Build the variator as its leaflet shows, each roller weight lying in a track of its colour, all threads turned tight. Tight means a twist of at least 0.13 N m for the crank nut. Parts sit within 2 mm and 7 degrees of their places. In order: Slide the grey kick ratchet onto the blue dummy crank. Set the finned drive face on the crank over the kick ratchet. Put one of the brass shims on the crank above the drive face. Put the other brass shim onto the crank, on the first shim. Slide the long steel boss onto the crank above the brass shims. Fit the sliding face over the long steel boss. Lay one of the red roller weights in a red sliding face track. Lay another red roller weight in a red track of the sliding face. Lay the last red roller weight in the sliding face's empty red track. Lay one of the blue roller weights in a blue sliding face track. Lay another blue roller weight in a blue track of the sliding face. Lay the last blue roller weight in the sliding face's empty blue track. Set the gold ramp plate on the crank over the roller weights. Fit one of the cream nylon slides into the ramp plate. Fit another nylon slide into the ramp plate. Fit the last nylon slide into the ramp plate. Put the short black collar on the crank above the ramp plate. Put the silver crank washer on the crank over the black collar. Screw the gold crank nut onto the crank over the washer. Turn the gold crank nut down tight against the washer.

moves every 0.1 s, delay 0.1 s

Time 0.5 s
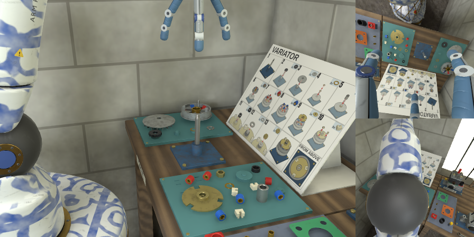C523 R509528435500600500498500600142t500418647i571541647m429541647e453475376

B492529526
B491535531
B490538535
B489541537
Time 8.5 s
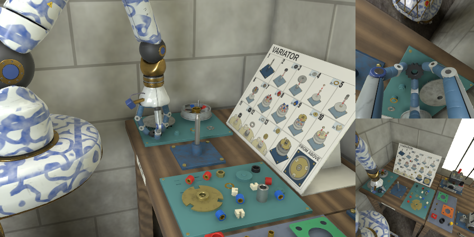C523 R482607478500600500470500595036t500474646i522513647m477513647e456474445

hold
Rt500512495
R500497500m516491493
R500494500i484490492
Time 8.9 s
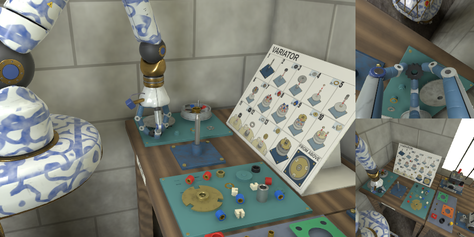C523 R482607478500600500470500595035t500475646i521513646m478512646e456474445

R501487499
R504480496
R512472490
R522466483
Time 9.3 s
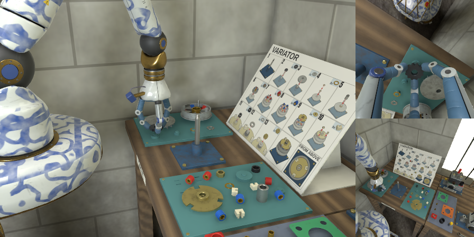C523 R483600477500600500470500595035t500475646i521512646m478512646e454471441

R529464477e492486475
R534465473
R536466472
R537467471499499500500
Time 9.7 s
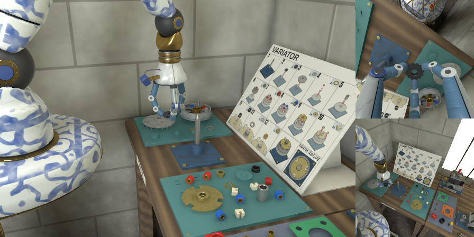C523 R496585467500600500470500595035t500475646i521512646m478512646e452465431

R534472472
R531478475
R525488481
R516499488
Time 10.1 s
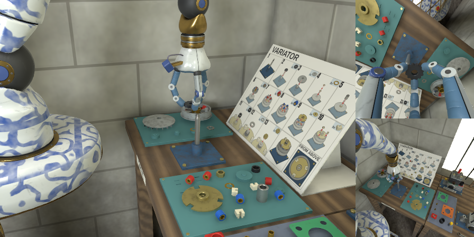C523 R508575457500600500469500595035t500475646i521512646m478512646e452463423

R507505494
hold
hold
hold
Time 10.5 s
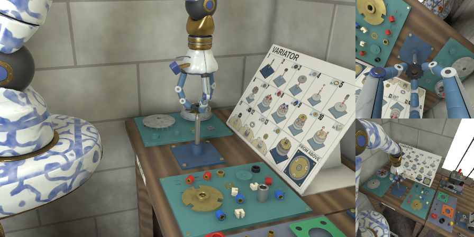C523 R513575453500600499469501595035t500475646i521512646m478512646e454464423

R500500500
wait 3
R499506500501499500500m517492492
R499512500
R500517500500498500500
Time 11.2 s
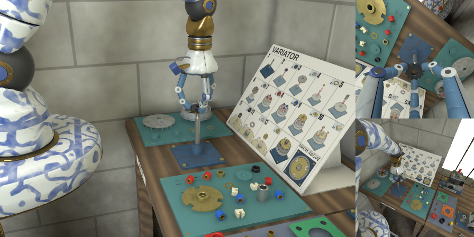C523 R513576453500600500469500595035t500475646i521512646m478512646e455465423

R500520500
R500527500500498500500
R500534500
R500537499
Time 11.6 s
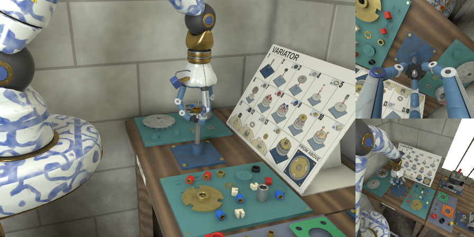C523 R513585453500600500466500594035t500475646i522512646m478513646e460468424

R500534499
R500525500
R500514500
R500506500
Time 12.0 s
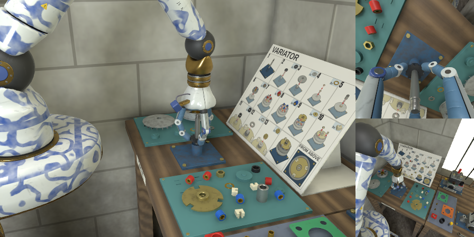C523 R512599453500600500466500594035t500475646i522512646m478513646e467474427

hold
hold
hold
Rm516490493
Rt500509497i487493494m512493495
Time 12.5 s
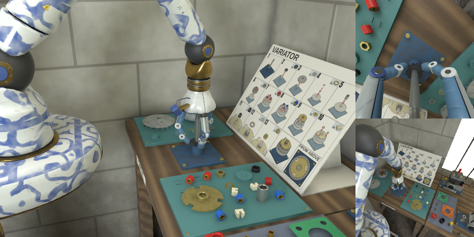C523 R512601453500600500466500594035t500475646i522512646m478513646e468475428

Rt500503499i496498498m504498498
R500498499t500499500i501500500m500501500
Rt500499500i501500500m499501500
R500497500t500498500i501500500m499501500
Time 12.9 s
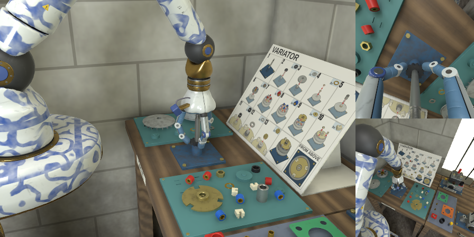C523 R513601453500600500466500594037t500474646i523513647m477514646e468475428

R500494500t500498500i502501500m498501500
R500489500t500494500i506503500m495502500
R499477501t500489500i511506500m490505500
R498466502t500484501i514508500m487507500
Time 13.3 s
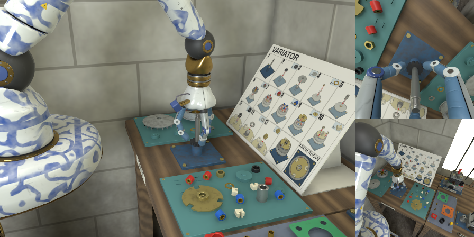C523 R512597453500600500466500594046t500469646i527515647m473516647e466473427

R496458506t500482501i515509500m485509500
R493456511500499500500t500482500i515509500m484509500
R489462519t500482500i516509500m484509500
R484473527t500482500i516510500m484509500
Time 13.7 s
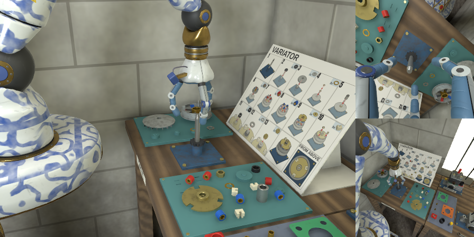C523 R510579457501600500465500594088t500447647i545526647m456526647e457466424

R481488535t500487500i512508500m487507500
R478501539i507505499
R477513541i503502499
R477520540
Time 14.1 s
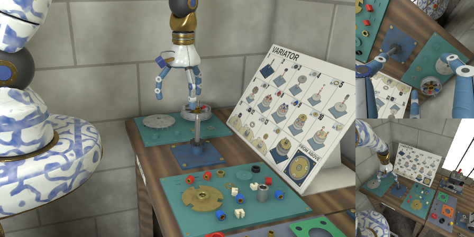C523 R503575470500600500465501594120t500431647i558534647m441534647e452464428

R477523539
R477525538
R478525538
R479525538e500516531
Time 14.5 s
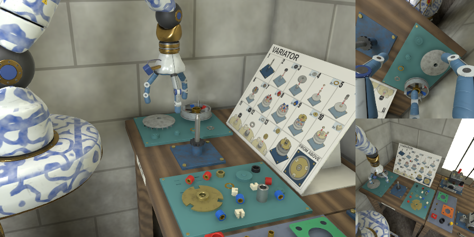C523 R492586489500600499465501594122t500431647i560535646m440534647e454469439

R480524534
R482522530
R488518520
R494514510
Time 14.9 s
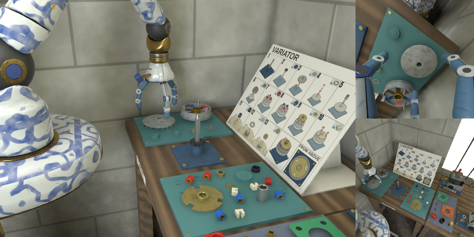C523 R484596503500600499465501594122t500431647i560535646m440534647e454476451

R498507503
hold
hold
hold
R500500500
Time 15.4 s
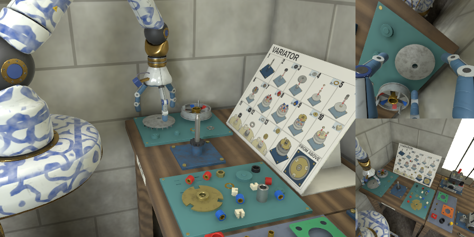C523 R483599504500600500465500594122t500431647i560535646m440534647e454478454

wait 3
R500506501
R500512501
R500518501
R500520500
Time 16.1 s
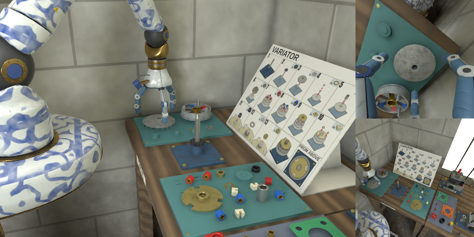C523 R483602504500600500465500594122t500431647i560535646m440534647e455480455

R500516500
R500510500
hold
hold
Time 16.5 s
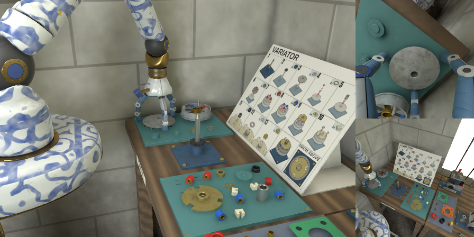C523 R483608505500600500465500594122t500431647i560535646m440534647e457484458

R500501500500501500500
Rm500501499
hold
Rt500503500i497498501m502499500
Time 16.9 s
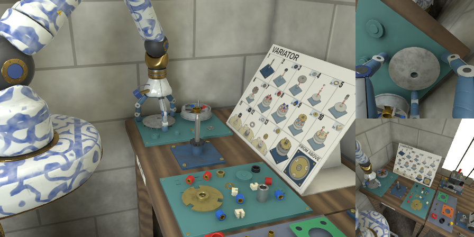C523 R483608505501600500466500594122t500431647i560534646m440534647e457484458

Rt500505499i495497500m505497500
hold
Rt500503500i495497500m505497500
Rt500502500i494497500m505497500
Rm505497501
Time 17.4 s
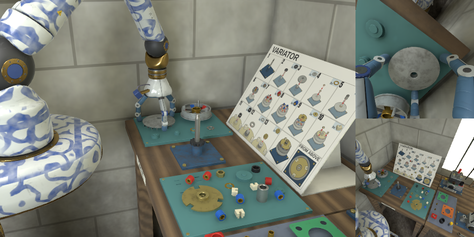C523 R483608505500600500466500594115t500436646i557533646m444533646e457484458

Rt500503500i494497500m505497500
Rt500499501i494497501m505497501
Ri494497501
Rt500498500i498499501m501499500
Rt500509500i489494500m511494500
Rt500518500i478488499m522488499
Rt500523499i470483496m530483496
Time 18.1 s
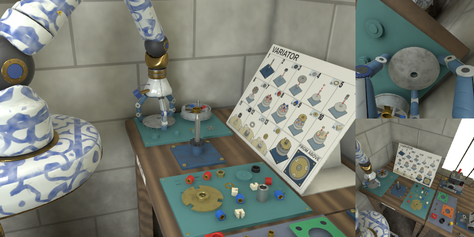C523 R483608505500600500466500594106t500437647i552530646m448530646e457484458

hold
R500500499i471483496
R500497499
R501492499
R501484499
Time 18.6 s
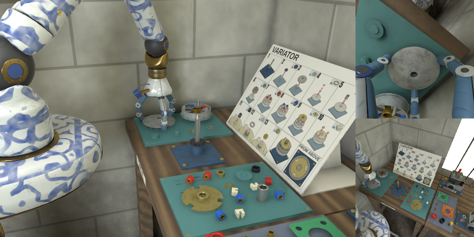C523 R483608504500600500466500594102t500439647i551529646m450529646e457483458

R502476497
R506465489
R511459480
R516461471
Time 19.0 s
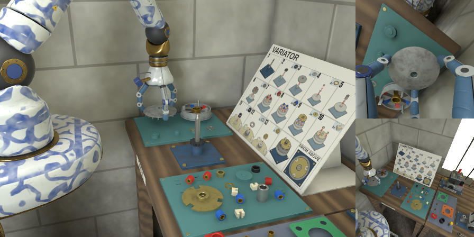C523 R485596501501600500466500594102t500439647i551529646m450529646e454478452

R521466465
R523472461
R524475458
R525479457
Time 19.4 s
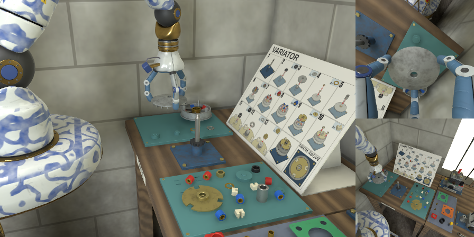C523 R492583488501600500466500594102t500439647i551529646m450529646e452469439

R526482456
R526483455
R526484455
R524489459
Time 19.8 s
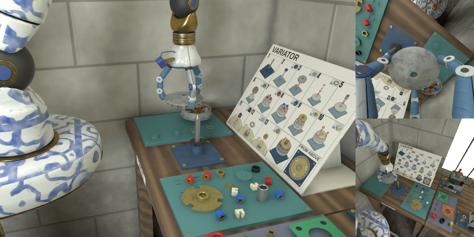C523 R505574467500600500466500594102t500439647i551529646m450529646e452464428

R521495465
R514502476
R508507487
R503506495
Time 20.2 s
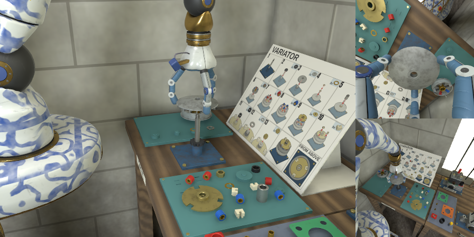C523 R512573455500600500466500594102t500439647i551529646m450529646e453464422

hold
hold
hold
hold
hold
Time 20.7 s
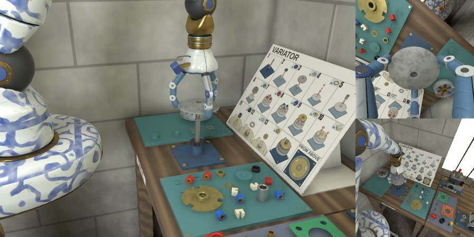C523 R513575454500600500466500594102t500439647i551529646m450529646e454464422

hold
R499506501
R499512501
R500517501
R500519500
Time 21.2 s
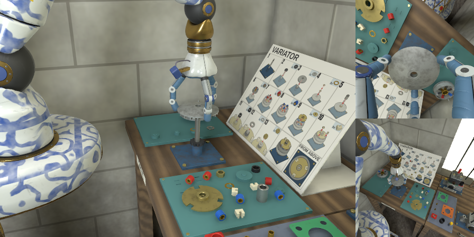C523 R513578454500600500466500594102t500439647i551529646m450529646e455465422

R500527500
R500534500t500522499m528485496
R500537500
R500534500
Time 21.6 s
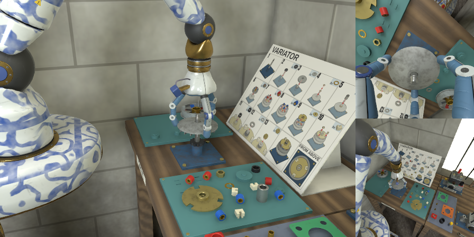C523 R513589454500600500466500594102t500439647i551529646m450529646e462469425

R500524500
R500513500
R500505500
hold
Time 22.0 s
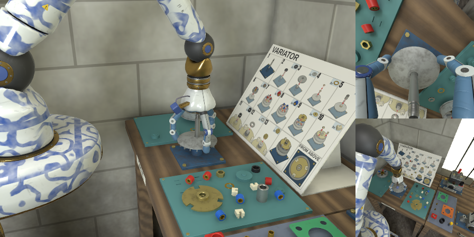C523 R512600454500600500466500594102t500439647i551529646m450529646e467474427

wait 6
Rt500518500i473485498m525487498
Rt500510502i485492502m514493502
Rt500494503i501501504m498502504
Rt500484501i516510501m483510501
Rt500484499m483510499
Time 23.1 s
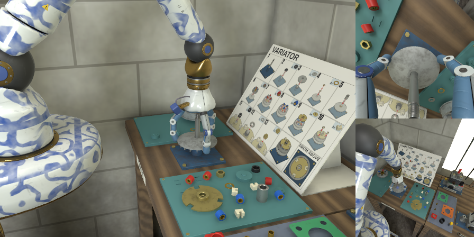C523 R513600454500600500466500594105t500437648i552530648m449529648e467474427

Rt500489498i514508497m485509497
Rt500493498i508504497m492504497
Rm496502499
Rt500496499i503502499
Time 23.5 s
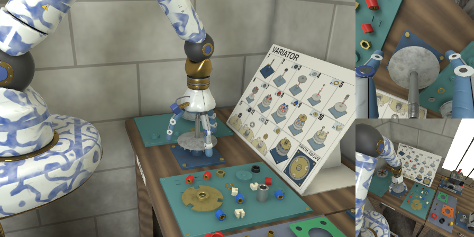C523 R513600454500600500466500594141t500421648i567539648m432540648e467475427

Rt500499500i501501500
R500496500t500509500i494497500m505497500
R500489500t500513500i489493501m510494500
R500479500t500511500i490494500m509495500
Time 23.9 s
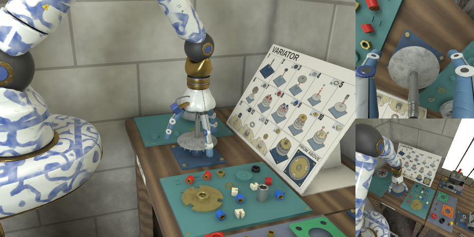C523 R513600454500600500466500594142t500420647i569540647m431540647e467474427

R500470501t500508500i490494500m509495500
R500464505t500506500i491495500m509495500
R500463510t500505500i490495500m509495500
R499469517t500506500i490495500m509495500
